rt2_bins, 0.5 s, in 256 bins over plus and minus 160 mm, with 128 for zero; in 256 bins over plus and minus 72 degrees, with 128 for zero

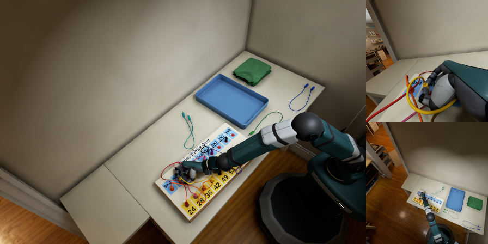R 708 -313 68, 79 19 -58, 25 -97 3, 2, tips 18 34 107, 19 57 108, 6 45 63. Base. Camera 826 134 1098, -22 -57 -79, -89 46 -8

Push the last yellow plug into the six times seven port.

0 127 129 117 128 128 128 254 128 128 128 128 128 128 128 128 128 128 128 128
